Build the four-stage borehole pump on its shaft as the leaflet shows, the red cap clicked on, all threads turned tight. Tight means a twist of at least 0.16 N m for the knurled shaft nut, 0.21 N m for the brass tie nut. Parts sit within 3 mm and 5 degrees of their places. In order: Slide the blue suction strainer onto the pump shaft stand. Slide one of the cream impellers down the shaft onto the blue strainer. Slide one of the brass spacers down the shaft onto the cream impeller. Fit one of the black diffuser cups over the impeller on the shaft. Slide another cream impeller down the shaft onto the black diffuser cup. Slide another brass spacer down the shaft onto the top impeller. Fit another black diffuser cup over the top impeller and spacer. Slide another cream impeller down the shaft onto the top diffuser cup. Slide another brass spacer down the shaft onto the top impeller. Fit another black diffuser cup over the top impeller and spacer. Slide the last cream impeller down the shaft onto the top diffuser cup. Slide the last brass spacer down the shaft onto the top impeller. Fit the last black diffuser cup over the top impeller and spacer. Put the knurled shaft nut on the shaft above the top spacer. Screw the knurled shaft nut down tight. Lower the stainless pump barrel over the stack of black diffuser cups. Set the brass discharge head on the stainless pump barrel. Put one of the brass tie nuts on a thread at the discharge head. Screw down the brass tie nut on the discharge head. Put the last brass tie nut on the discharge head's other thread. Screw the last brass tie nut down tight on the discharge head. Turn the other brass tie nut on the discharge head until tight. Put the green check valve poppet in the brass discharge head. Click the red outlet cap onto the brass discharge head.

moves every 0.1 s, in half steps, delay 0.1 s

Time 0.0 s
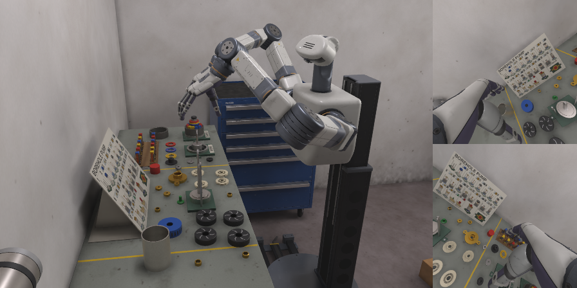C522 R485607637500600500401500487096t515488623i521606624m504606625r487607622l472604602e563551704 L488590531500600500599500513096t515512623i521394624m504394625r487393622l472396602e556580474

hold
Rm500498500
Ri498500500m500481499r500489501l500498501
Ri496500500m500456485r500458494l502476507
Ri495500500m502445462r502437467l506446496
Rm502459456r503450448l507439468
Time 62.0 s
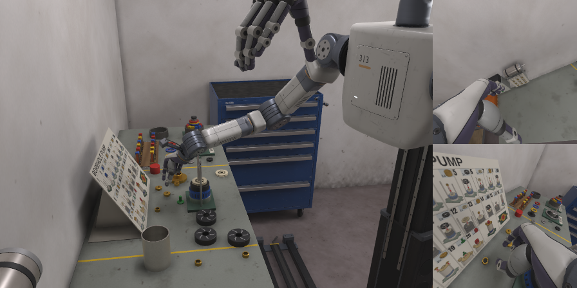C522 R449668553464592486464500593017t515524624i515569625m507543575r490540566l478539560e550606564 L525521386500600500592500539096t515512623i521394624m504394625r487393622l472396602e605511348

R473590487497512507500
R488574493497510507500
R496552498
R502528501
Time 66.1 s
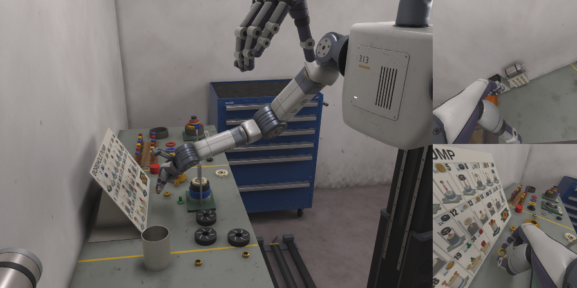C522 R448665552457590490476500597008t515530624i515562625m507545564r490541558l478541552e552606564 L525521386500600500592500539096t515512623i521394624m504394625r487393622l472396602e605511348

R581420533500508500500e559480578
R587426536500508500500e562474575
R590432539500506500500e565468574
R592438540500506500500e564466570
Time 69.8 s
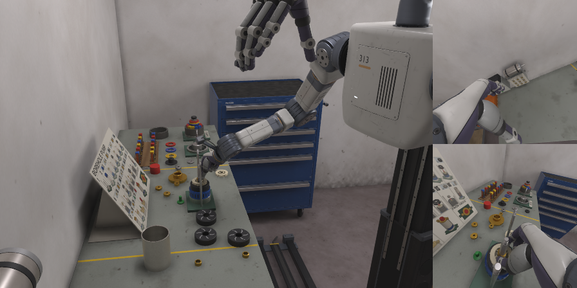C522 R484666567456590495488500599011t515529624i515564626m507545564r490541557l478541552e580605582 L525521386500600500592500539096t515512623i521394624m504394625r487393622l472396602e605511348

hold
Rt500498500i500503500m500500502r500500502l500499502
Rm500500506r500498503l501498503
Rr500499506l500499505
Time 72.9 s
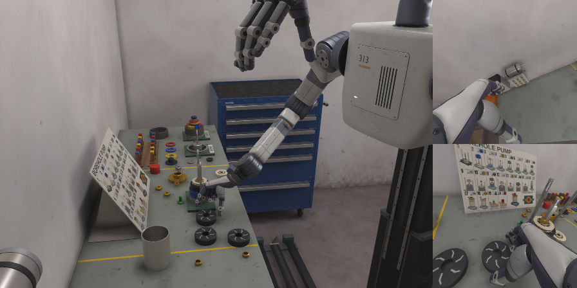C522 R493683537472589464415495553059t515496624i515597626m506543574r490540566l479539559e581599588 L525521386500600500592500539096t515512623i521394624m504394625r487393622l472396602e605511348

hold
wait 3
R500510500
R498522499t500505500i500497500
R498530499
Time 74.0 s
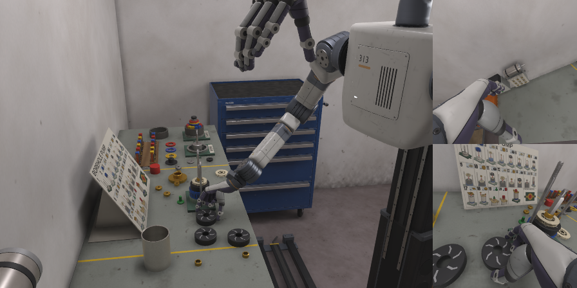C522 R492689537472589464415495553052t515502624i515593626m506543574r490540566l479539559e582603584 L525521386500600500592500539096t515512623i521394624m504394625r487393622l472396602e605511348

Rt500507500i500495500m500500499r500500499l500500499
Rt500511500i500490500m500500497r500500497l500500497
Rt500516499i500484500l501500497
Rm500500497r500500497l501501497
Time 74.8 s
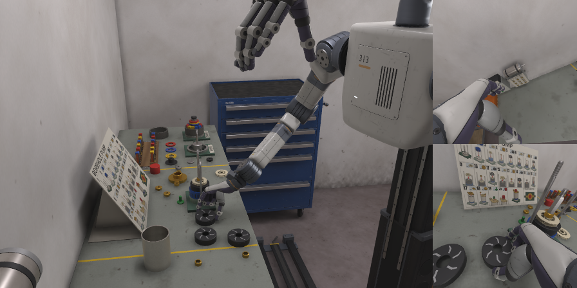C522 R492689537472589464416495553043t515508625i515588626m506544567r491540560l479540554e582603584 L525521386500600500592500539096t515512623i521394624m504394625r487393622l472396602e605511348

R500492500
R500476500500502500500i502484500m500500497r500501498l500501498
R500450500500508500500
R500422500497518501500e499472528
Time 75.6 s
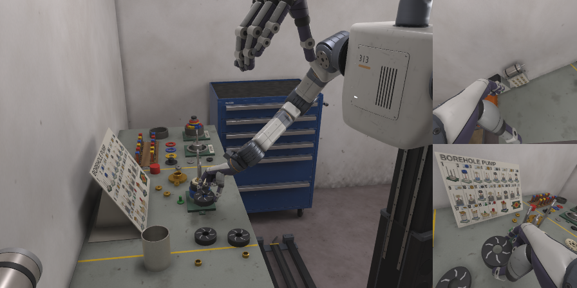C522 R493663537463588470431496572044t515508625i515588626m506545563r490541556l478542551e582596591 L525521386500600500592500539096t515512623i521394624m504394625r487393622l472396602e605511348

R498382504497538501500e491498501
R498384510496538500500e487504495
R495396524496538500500e485504494
R492414540497536501500e486500497
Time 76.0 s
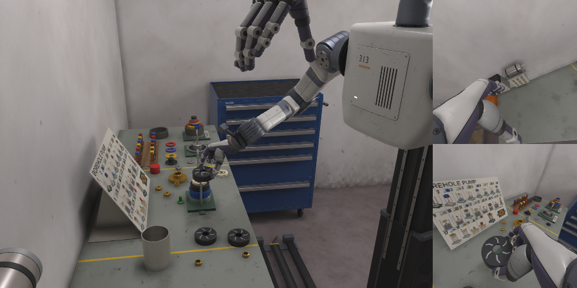C522 R492640540456587478452498588044t515508625i515588626m506545563r490543556l478542551e580596591 L525521386500600500592500539096t515512623i521394624m504394625r487393622l472396602e605511348

R488442560498534499500e494494504
R486464583498534499500e504488510
R483486595497532501500e513486512
R483502595499530502500e515490511
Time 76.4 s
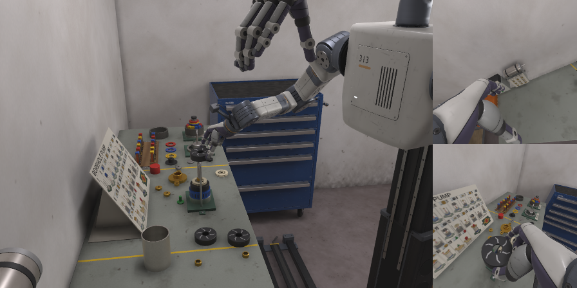C522 R489631555452587487473499596044t515508625i515588626m506545563r490543556l478542551e580593592 L525521386500600500592500539096t515512623i521394624m504394625r487393622l472396602e605511348

R488526577499526502500e514502502
R491556553500518500500e512514492
R494568530500510500500e511520485
R497562514e508518486
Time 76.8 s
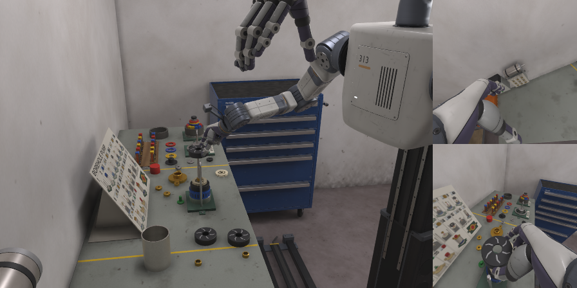C522 R487640567451587493486500599044t515508625i515588626m506545563r490543556l478542551e583595592 L525521386500600500592500539096t515512623i521394624m504394625r487393622l472396602e605511348

R501540503
hold
R501502498
hold
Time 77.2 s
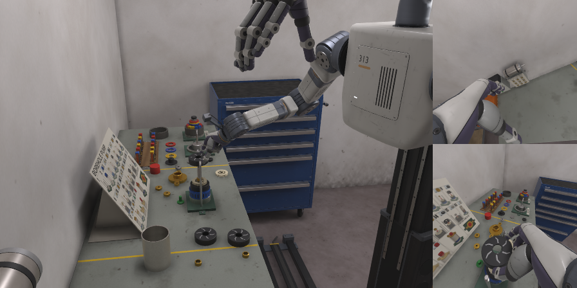C522 R487645568450587494487500599044t515508625i515588626m506545563r490543556l478542551e584597590 L525521386500600500592500539096t515512623i521394624m504394625r487393622l472396602e605511348

hold
hold
R500500500
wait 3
R503504499498500504500
R505508498497500507500
R505520498
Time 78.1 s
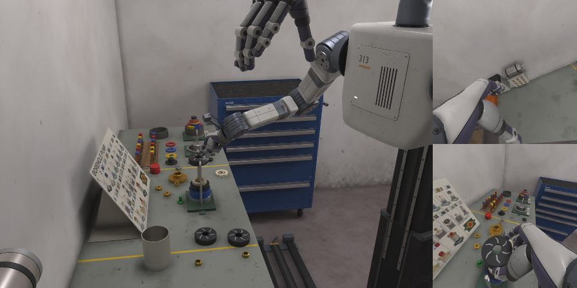C522 R487646567449586493487500599044t515508625i515588626m506545563r490543556l478542551e585597590 L525521386500600500592500539096t515512623i521394624m504394625r487393622l472396602e605511348

R503528499498500504500
R500540500
R500548500e501512487
R500556500e500514485
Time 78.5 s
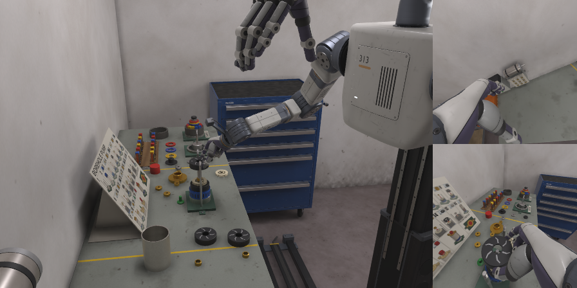C522 R488652567447585492487501599044t515508625i515588626m506545563r490543556l478542551e587600588 L525521386500600500592500539096t515512623i521394624m504394625r487393622l472396602e605511348

R500558500e501516483
R502556501e501520481
R500546500e500516485
R502534501e501512487
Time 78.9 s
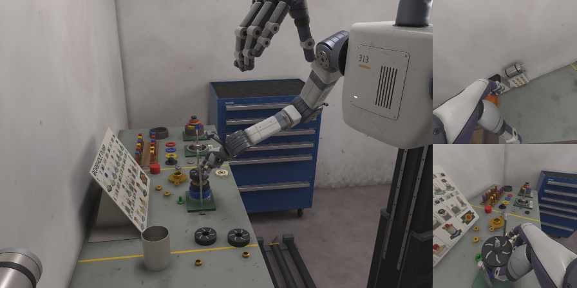C522 R488664567447585492487501599044t515508625i515588626m506545563r490543556l478542551e587603584 L525521386500600500592500539096t515512623i521394624m504394625r487393622l472396602e605511348

R500524500t501513499i500488500e499508491
R500512500t500504500i500496500e500504496
Rt500499500i500501500
Rt500497500i500503500
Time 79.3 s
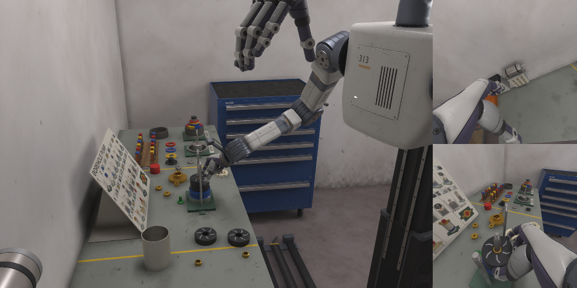C522 R488668567447585492487501599045t515507625i515589626m506545563r490543556l478542551e587604583 L525521386500600500592500539096t515512623i521394624m504394625r487393622l472396602e605511348

Rt500497500
hold
Rt500497500m500499503r500498502l500499502
Rt500497500m500498507r500499504l500499503
Rm500498507r500497505l501498506
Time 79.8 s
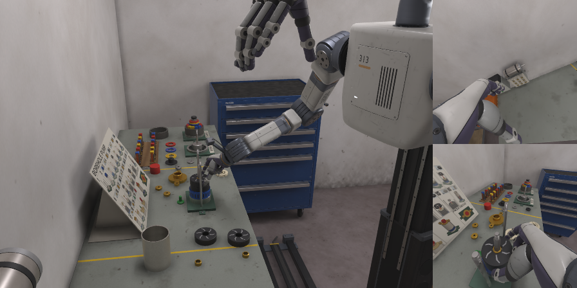C522 R488668567447585492487501599050t515503625i515592626m506544566r490542558l478541552e587604583 L525521386500600500592500539096t515512623i521394624m504394625r487393622l472396602e605511348

Ri500501500m500500507r500499506l500499504
Rm500500505r500500504l500500502
Rr500501503l500500502
R510494502t500504500i500497500r500500503l501499503
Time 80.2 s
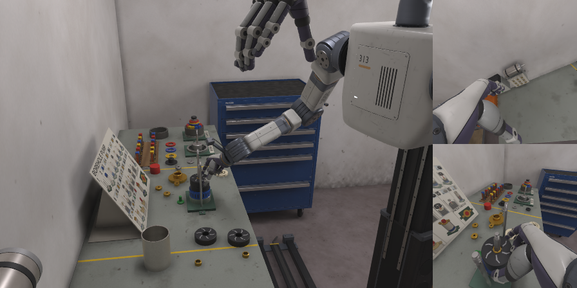C522 R488668567447585492487501599051t515502625i515592626m506543574r490541564l478540557e587604583 L525521386500600500592500539096t515512623i521394624m504394625r487393622l472396602e605511348

R526484506l501499503
R544478520500502500500i500497500
R554480542t500500499i500501500e543462537
R550490568501504498500t500505500i500495500m500500499r500500499l500500499e539454542
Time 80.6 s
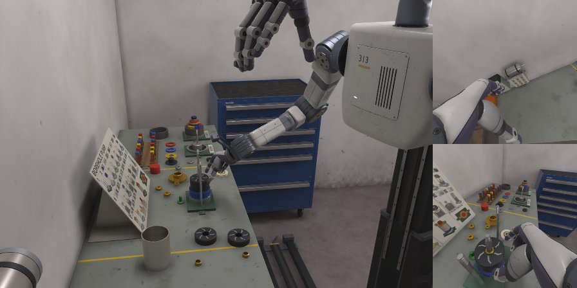C522 R495664571447585493488501599046t515505624i515589626m506543574r490540566l479539559e593600588 L525521386500600500592500539096t515512623i521394624m504394625r487393622l472396602e605511348

R536506591502506496500t500501500i500498500m500500501r499500500l500500501e531456536
R523520602502508496500t500506500i500495500m500501500r500500499l500501500e519464527
R516528608502508496500t500499500i500501500m500500501r500500501l500500501e515470521
R516528608499508497500e509474519
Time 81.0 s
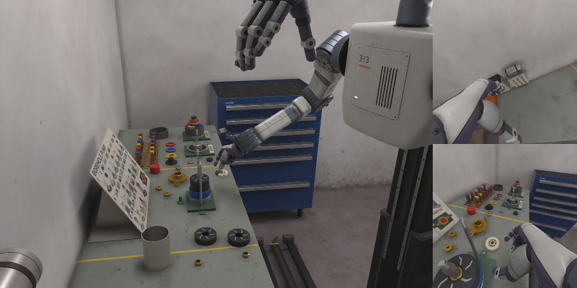C522 R501667591449586496492500600040t515509624i515586626m506544574r490540565l479539559e598592594 L525521386500600500592500539096t515512623i521394624m504394625r487393622l472396602e605511348

R516528608500508496500e505478515
R517530606502510496500e497484512
R517536606502510496500e493490508
R514544597502510496500e487502499
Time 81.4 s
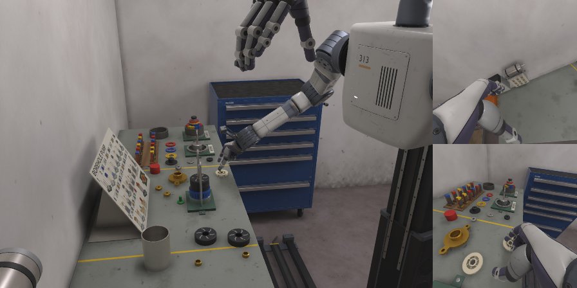C522 R505674613451587499498501600043t515507624i515587626m506543574r490540566l478539560e598588597 L525521386500600500592500539096t515512623i521394624m504394625r487393622l472396602e605511348

R514552588502508496500e480514492
R509554562502508496500
R507548535
R502534512501504498500
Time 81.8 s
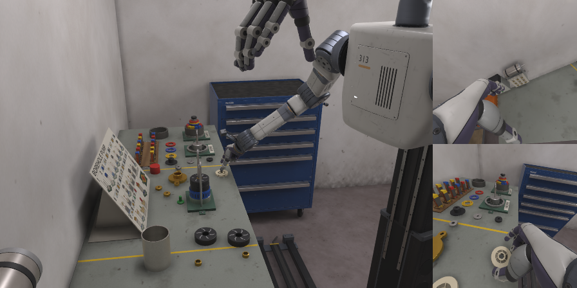C522 R507684626453588501503500600043t515507624i515587626m506543574r490540566l478539560e594592594 L525521386500600500592500539096t515512623i521394624m504394625r487393622l472396602e605511348

hold
hold
hold
hold
hold
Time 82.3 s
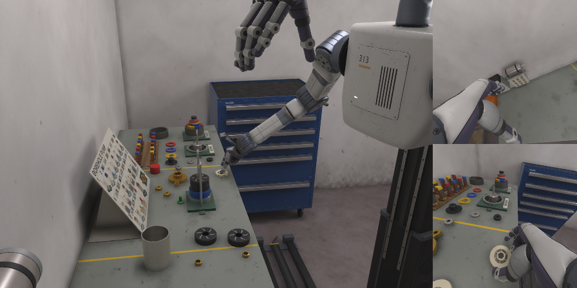C522 R507686627453588502504500600043t515507624i515587626m506543574r490540566l478539560e593594593 L525521386500600500592500539096t515512623i521394624m504394625r487393622l472396602e605511348

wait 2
R502510501
R502522501
R500528500
R500524500
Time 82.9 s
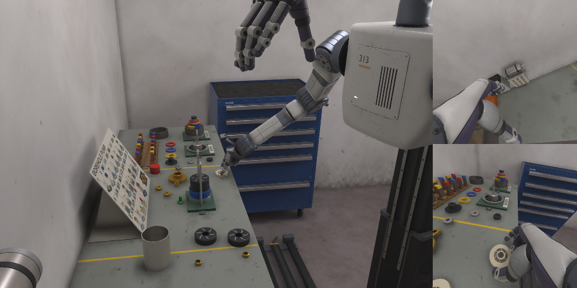C522 R507689627453588502504500600043t515507624i515587626m506543574r490540566l478539560e592596591 L525521386500600500592500539096t515512623i521394624m504394625r487393622l472396602e605511348

R500514500
hold
hold
Rt500504500i500497500
hold
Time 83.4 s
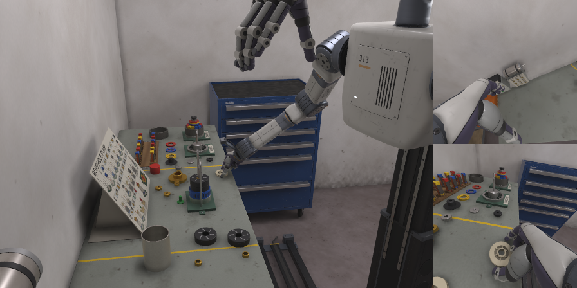C522 R507691627453588502504500600043t515507624i515587626m506543574r490540566l478539560e592598590 L525521386500600500592500539096t515512623i521394624m504394625r487393622l472396602e605511348

Rt500504500i500497500
Rt500504500i500497500
Rt500504500i500496500
hold
Rt499504500i500496500
Rt499502500i500498500m500500499r500500499l500500499
Rt500505500i501495500m500500497r500500497l501500497
hold
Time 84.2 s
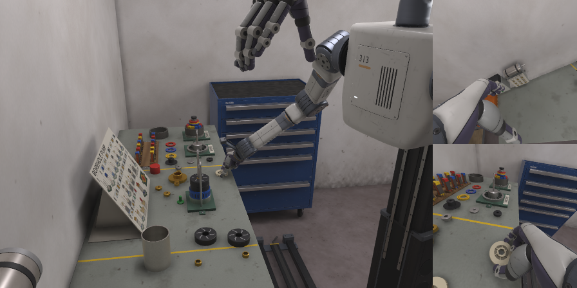C522 R507691627453588502504500600035t515512625i515582626m506543574r490540566l478539559e592598590 L525521386500600500592500539096t515512623i521394624m504394625r487393622l472396602e605511348

Rt500506499i500494499m500500497r500500497l501500497
Rm500500497r500500497l500500497
Rt500506499m500500497r500500497
Rm500500497l500501498
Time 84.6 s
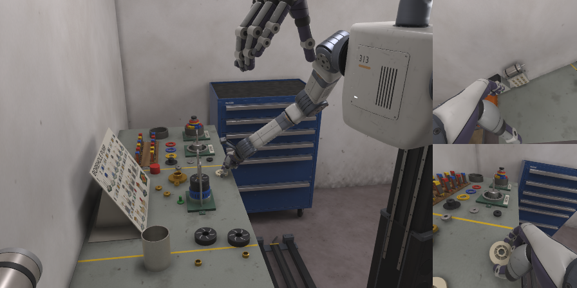C522 R507691627453588502504500600034t516513624i515581625m506543569r490540561l479539555e592598590 L525521386500600500592500539096t515512623i521394624m504394625r487393622l472396602e605511348

Rm500500497r500501498
R500498500
R500486500
R500472500
R498460499e509468525
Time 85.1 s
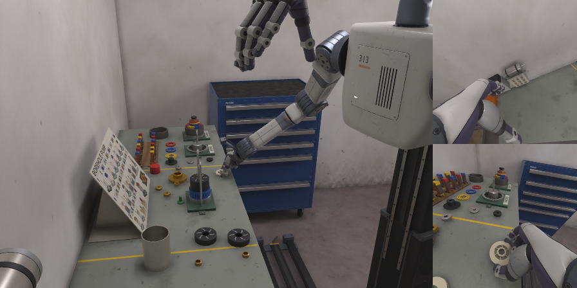C522 R507690627453588502504500600034t515513624i515581625m506543566r490541559l479540554e593596591 L525521386500600500592500539096t515512623i521394624m504394625r487393622l472396602e605511348

R499456493500498500500
R493452475500496500500
R490450455500496500500
R483442435500496500500
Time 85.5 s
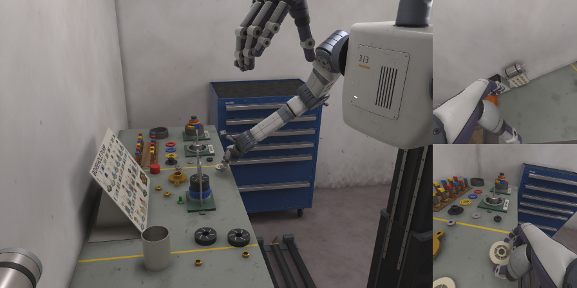C522 R506681624453588502503500600034t515513624i515581625m506543566r490541559l479540554e595590596 L525521386500600500592500539096t515512623i521394624m504394625r487393622l472396602e605511348

R483438420500496500500e509476515
R481434414500494500500e501478513
R482436413500494500500e498484510
R482438413498494499500e493492506
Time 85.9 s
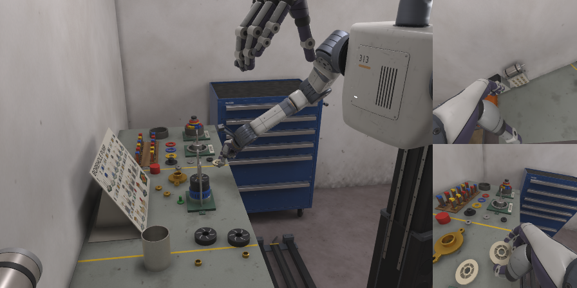C522 R503668608453588500499499600034t515513624i515581625m506543566r490541559l479540554e596586598 L525521386500600500592500539096t515512623i521394624m504394625r487393622l472396602e605511348

R482438413498494499500e488496504
R480436412500494500500e482500501
R480438412499494502500e475504498
R480440412499494502500e469508496
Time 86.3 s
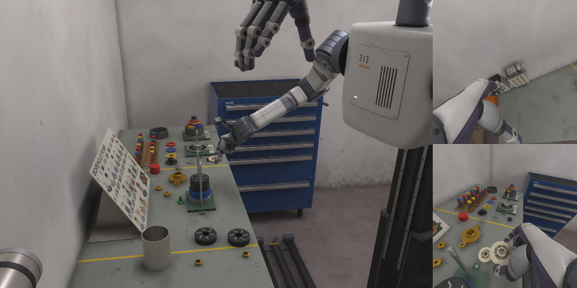C522 R499655590453588499496499600034t515513624i515581625m506543566r490541559l479540554e593586598 L525521386500600500592500539096t515512623i521394624m504394625r487393622l472396602e605511348

R480440412500494500500e462512493
R473446418e453516487
R465456427500496500500
R453482451
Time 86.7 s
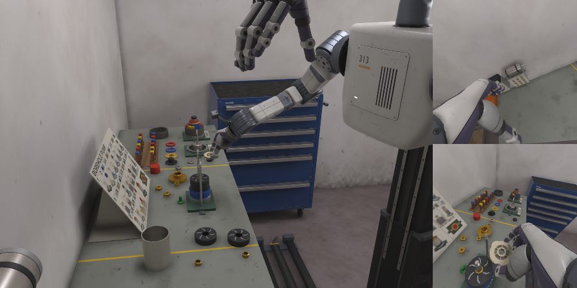C522 R495643573453588497493499600034t515513624i515581625m506543566r490541559l479540554e584589596 L525521386500600500592500539096t515512623i521394624m504394625r487393622l472396602e605511348

R446504474498498499500
R456522491
R473526498
R489520500e492506494
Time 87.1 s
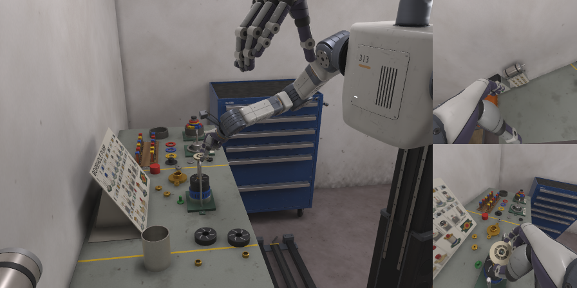C522 R485645567453588496491500600034t515513624i515581625m506543566r490541559l479540554e577594591 L525521386500600500592500539096t515512623i521394624m504394625r487393622l472396602e605511348

hold
hold
hold
hold
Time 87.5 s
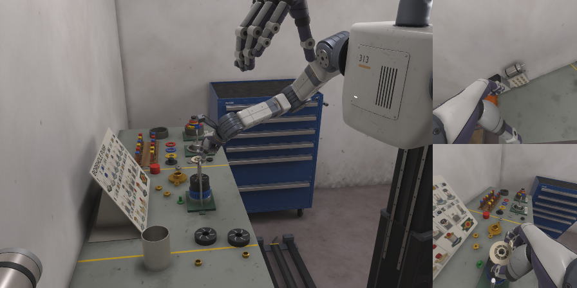C522 R485646567453588496491500600034t515513624i515581625m506543566r490541559l479540554e576594591 L525521386500600500592500539096t515512623i521394624m504394625r487393622l472396602e605511348

hold
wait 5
R500506500499496502500t500503500i501497500
R503510499499492502500t499500500i500499500
R503518499499492502500t500501500
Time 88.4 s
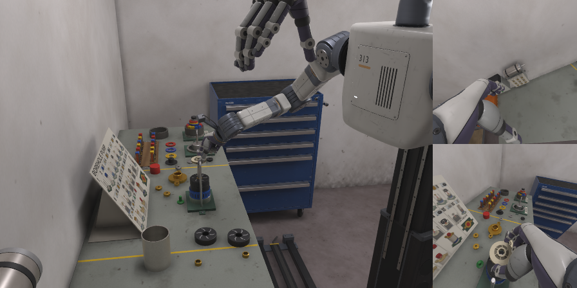C522 R485647567453588495490500599035t515512624i515581625m506543566r490541559l479540554e577594592 L525521386500600500592500539096t515512623i521394624m504394625r487393622l472396602e605511348

R500522500t500501500
R500530500t500502500m500500508r500499507l500499506
R500530500t500506500i501494500m500500506r500499505l500499504
R500532500t500507500m500501502r500500501l500500501
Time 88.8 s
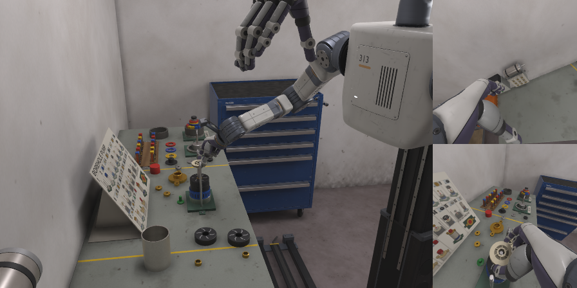C522 R485652567452588493487501599035t515512624i515581625m507543571r490540563l479539557e579595591 L525521386500600500592500539096t515512623i521394624m504394625r487393622l472396602e605511348

R500532500i501494500m500500497e499508493
R500538500r500500497l501501497
R500542500m500500497r500500497
R500538500r500501498l500501498
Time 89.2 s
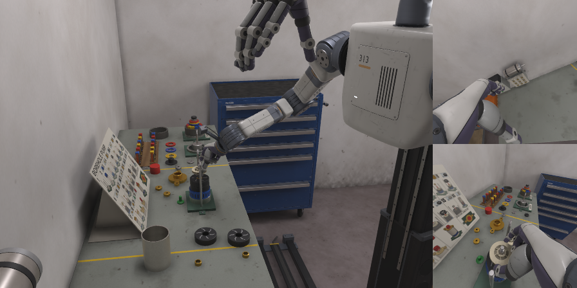C522 R485659567452588493487501599034t515513624i515581626m507543569r490540562l479540556e579598588 L525521386500600500592500539096t515512623i521394624m504394625r487393622l472396602e605511348

R500528500t501504500i500496500
R500514500t500501500i500499500m500500501r500500501l500500501
Rt500499500i500501500
Rt500497500i500503500
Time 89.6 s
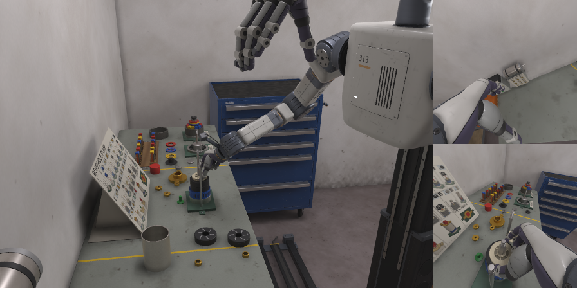C522 R485664567452588493487501599035t515512624i515581626m507544568r491541561l479540555e579600587 L525521386500600500592500539096t515512623i521394624m504394625r487393622l472396602e605511348

Rt500496500i500504500
hold
Rm500500503r500500502l500500501
R500500500m500500504l500499503
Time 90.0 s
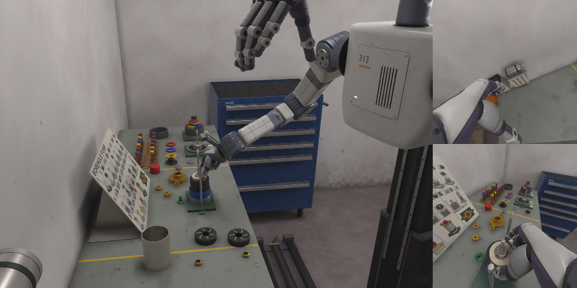C522 R485664567452588493487501599041t515509624i515585626m506544569r491541561l479540556e579600587 L525521386500600500592500539096t515512623i521394624m504394625r487393622l472396602e605511348

Rm500500504
Rr500500502l500499502
Rm500500502l500500501
Rr499500502
Rl501500501
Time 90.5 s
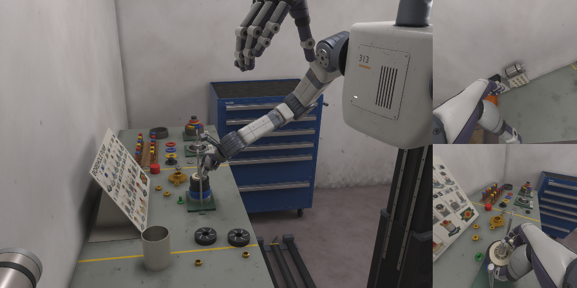C522 R485664567452588493487501599042t515508624i515585626m506544574r490540565l478539559e579600587 L525521386500600500592500539096t515512623i521394624m504394625r487393622l472396602e605511348

Rr500500501
R508492501t500511500i500489500
R524476504
R545456506t500511500i500489500e527466535
R564438507t500509500i500494500e537450547
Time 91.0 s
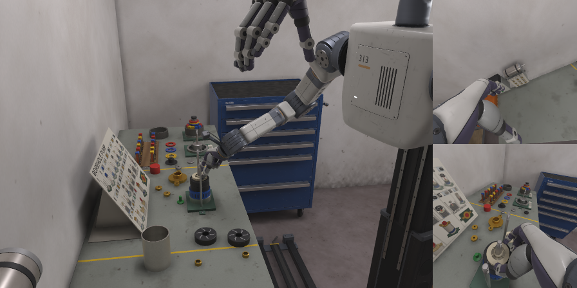C522 R489659568452588493487500599026t515518625i515575626m506544574r490541566l479539560e582596590 L525521386500600500592500539096t515512623i521394624m504394625r487393622l472396602e605511348

R565434499500498500500t500502500i500495500
R554448479500494500500t500503500
R533476451501490498500i500496499
R508506423501486498500t501506499i501493499m500500497r500500498l500500498e485526479
